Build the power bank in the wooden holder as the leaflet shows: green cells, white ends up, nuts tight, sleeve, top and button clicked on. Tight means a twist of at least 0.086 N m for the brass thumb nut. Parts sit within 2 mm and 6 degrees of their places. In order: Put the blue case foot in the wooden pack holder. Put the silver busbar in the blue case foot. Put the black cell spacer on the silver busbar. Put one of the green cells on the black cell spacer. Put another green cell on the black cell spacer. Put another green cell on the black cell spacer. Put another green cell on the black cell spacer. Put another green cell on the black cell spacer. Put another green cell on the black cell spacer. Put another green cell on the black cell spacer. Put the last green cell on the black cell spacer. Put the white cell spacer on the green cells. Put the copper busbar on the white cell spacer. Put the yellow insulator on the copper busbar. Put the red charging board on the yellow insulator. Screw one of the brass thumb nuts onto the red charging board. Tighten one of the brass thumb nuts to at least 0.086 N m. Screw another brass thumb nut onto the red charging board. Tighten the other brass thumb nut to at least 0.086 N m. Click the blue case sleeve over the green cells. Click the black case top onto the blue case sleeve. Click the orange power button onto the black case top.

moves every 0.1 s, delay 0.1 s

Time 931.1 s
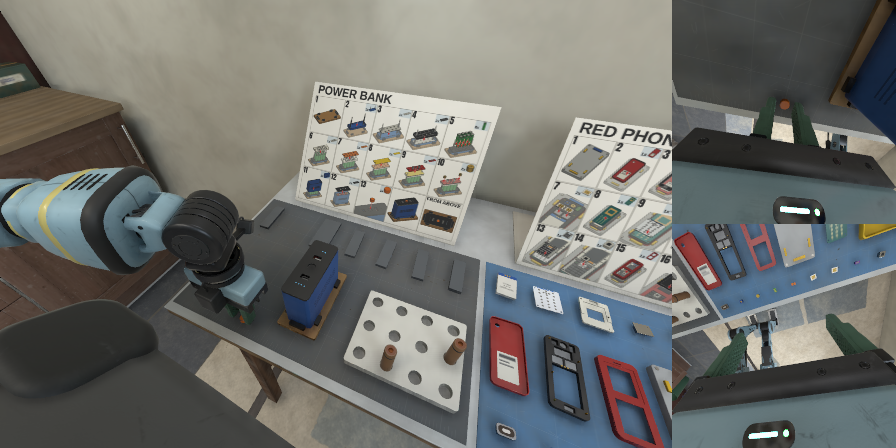C543 R594563240500600501588501452110e627533175 L456614307500600500591500458024e379552304 E528543

hold
L500501500
L500500500500500500483
hold
hold
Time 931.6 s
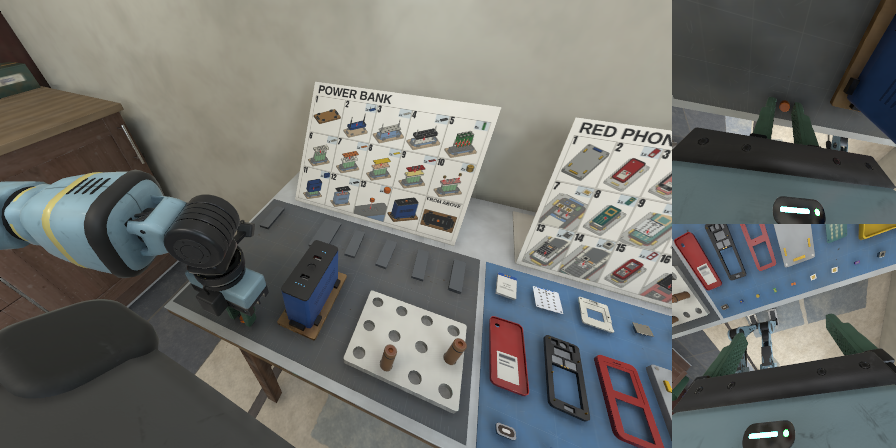C543 R594563240500600501588501452110e627533175 L456615307500600500591500458018e379553304 E528543

hold
L500499500
L500495500
L500488500
L502477501
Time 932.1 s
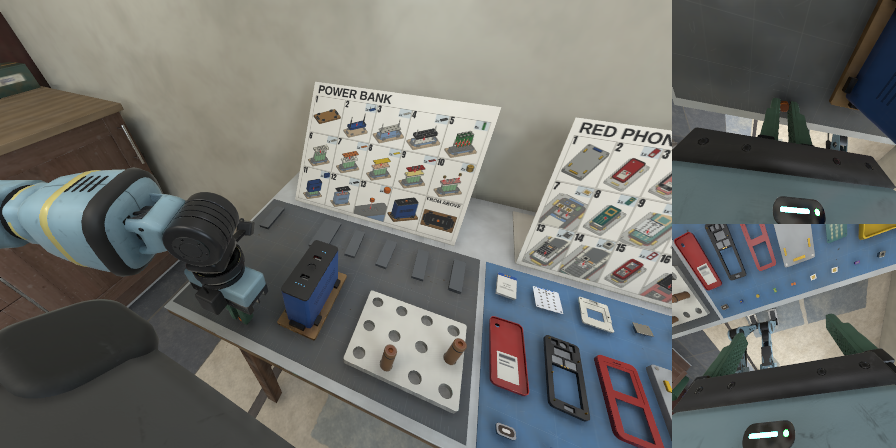C543 R594563240500600501588501452110e627533175 L455614307500600500591500458013e379552304 E528543

L505468501
L511462503e510487510
L517460506
L526465509
L533472511
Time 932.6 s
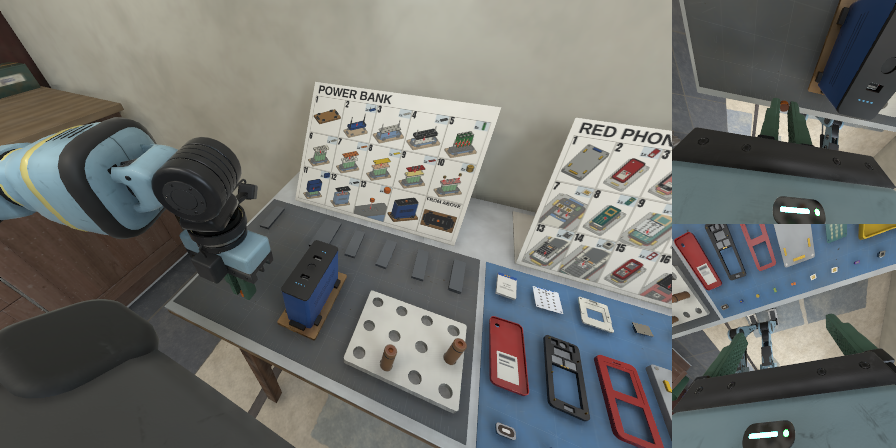C543 R594563240500600501588501452110e627533175 L461595308500600500591500458013e383547308 E528543

L539480513
L542486514
L539493512
L533497510e531494512
L522499507e520495507
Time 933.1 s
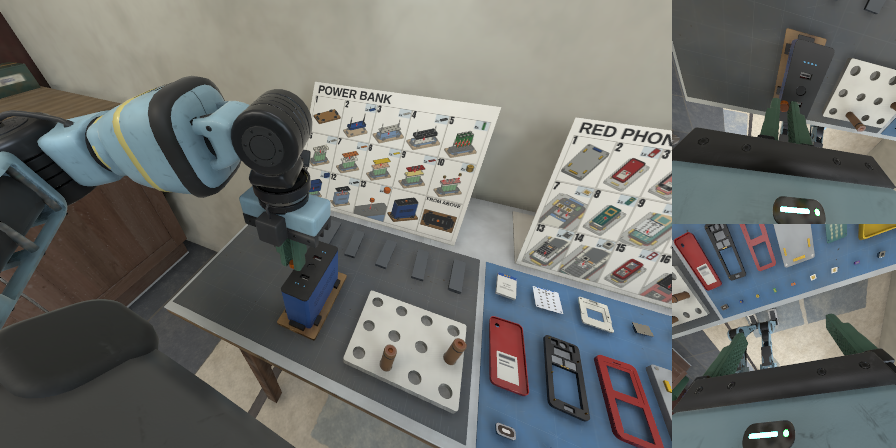C543 R594563240500600501588501452110e627533175 L482586315499600499591500458013e405545320 E528543

L513499505e513499504
L506500502
hold
hold
L499504500
L499508500
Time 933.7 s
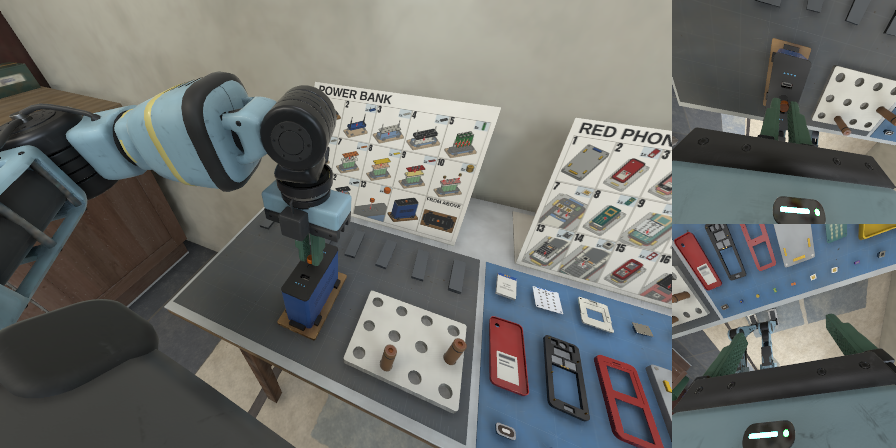C543 R594563240500600501588501452110e627533175 L487586316500600500591500458013e411544322 E528543

L499509500
L500508500
L500507500
L500506500
L500505500
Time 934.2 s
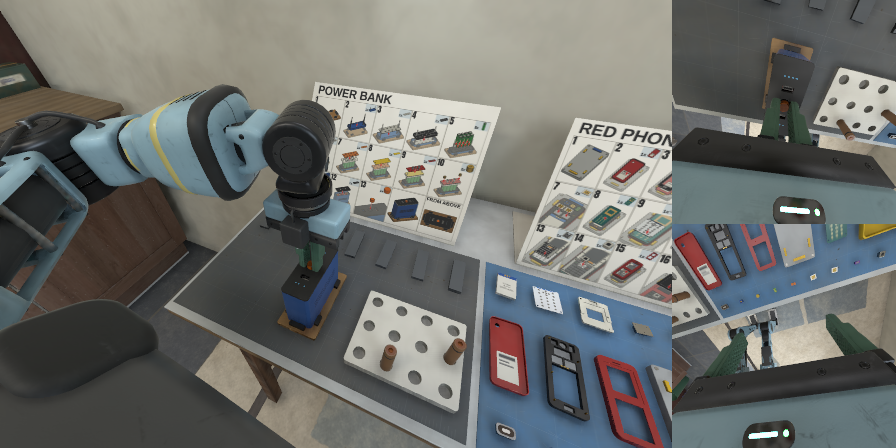C543 R594563240500600501588501452110e627533175 L487590316500600499591500458013e411546322 E528543

L500504500
hold
hold
L500502500
L500501500
L500500500
L500499500
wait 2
L500498500501500500514
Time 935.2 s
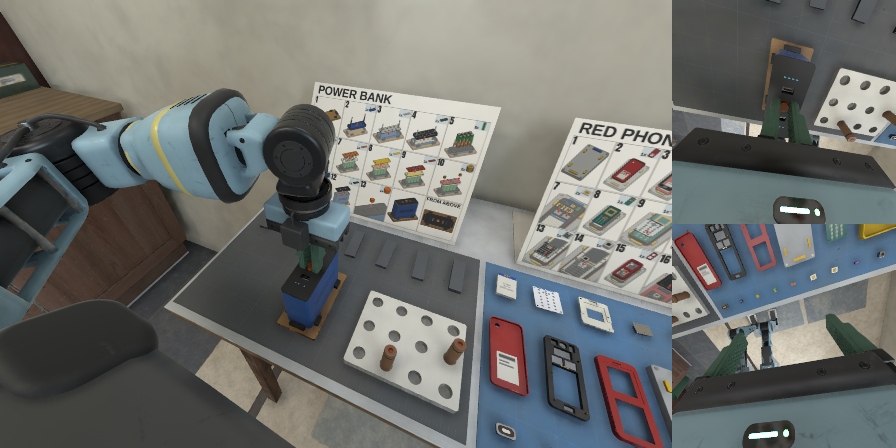C543 R594563240500600501588501452110e627533175 L487591316500600499591500458013e411546322 E528543

L500498500501500500510
hold
hold
L500495500
L500484499
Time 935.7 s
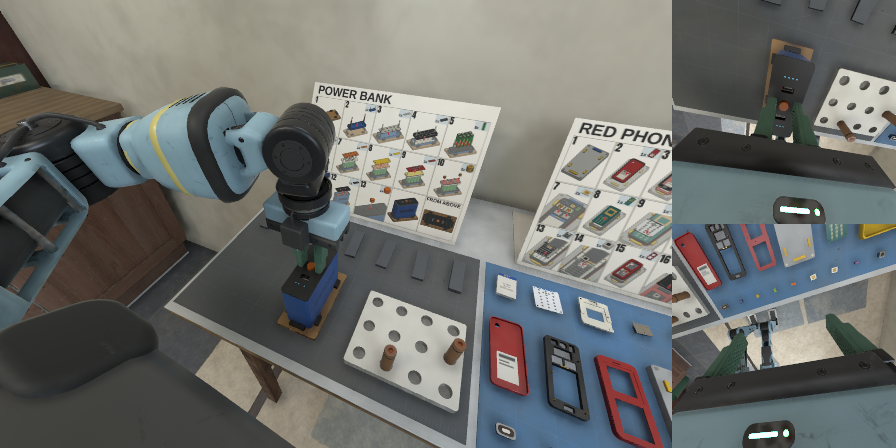C543 R594563240500600501588501452110e627533175 L487590316500600500591500458023e411546322 E528543

L498474496
L496468491499499500500
L494468485
L492471481500500500500
L491476480e496485498
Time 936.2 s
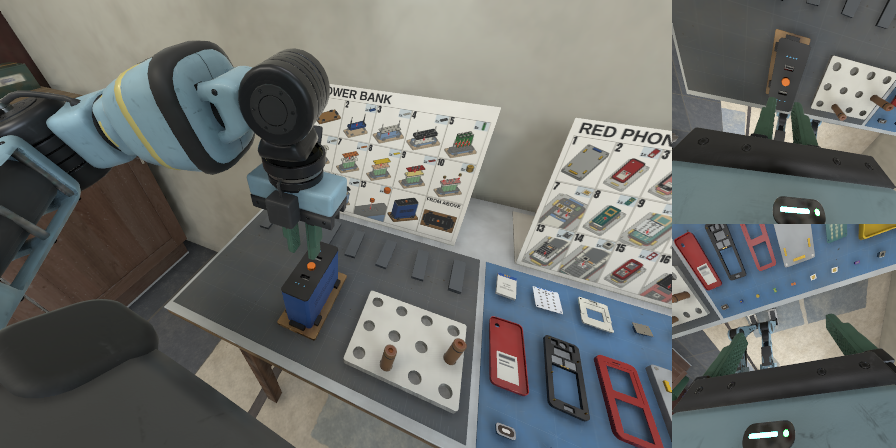C543 R594563240500600501588501452110e627533175 L485575311500600500591500459023e411540322 E528543

L492480483e497486498
L495487489
L498494495
hold
hold
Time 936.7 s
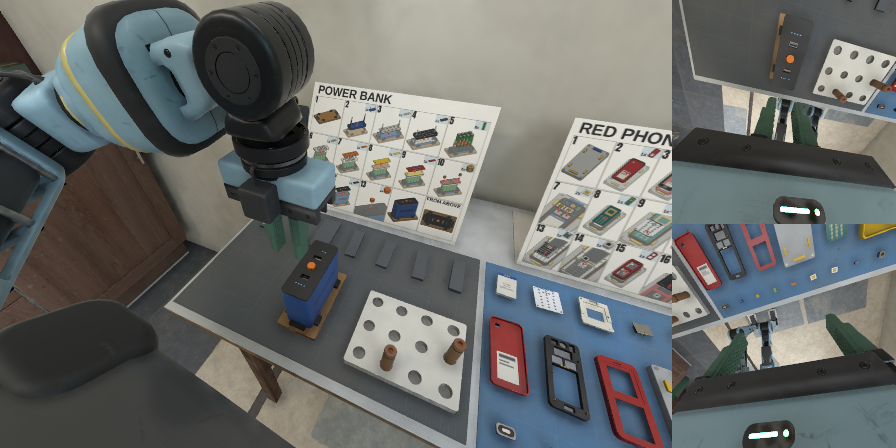C543 R594563240500600501588501452110e627533175 L482568305500600500591500459023e409535321 E528543

hold
hold
hold
hold
hold
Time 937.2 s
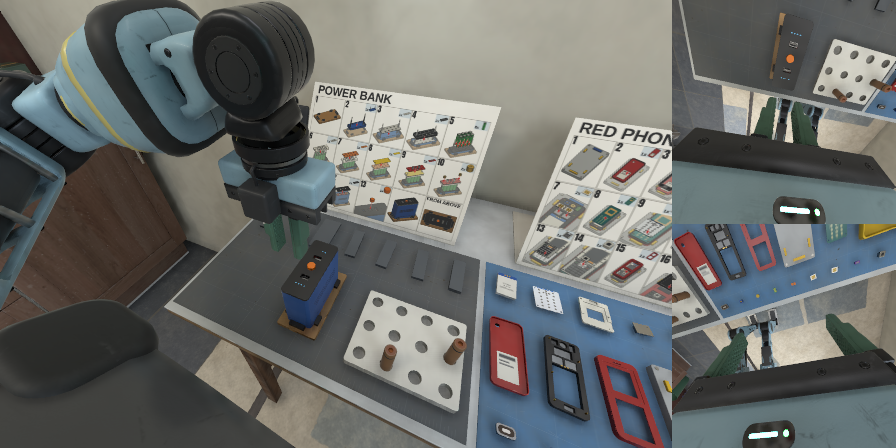C543 R594563240500600501588501452110e627533175 L482568305500600500591500459023e409535321 E528543

hold
hold
hold
hold
hold
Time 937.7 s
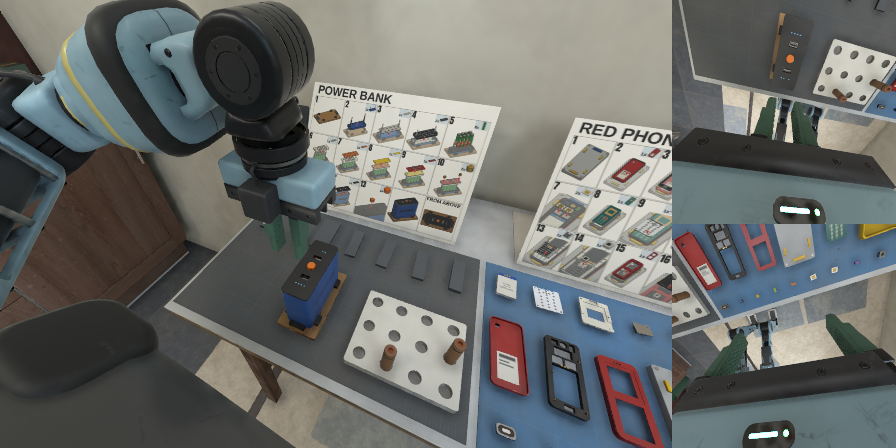C543 R594563240500600501588501452110e627533175 L482568305500600500591500459023e409535321 E528543

done
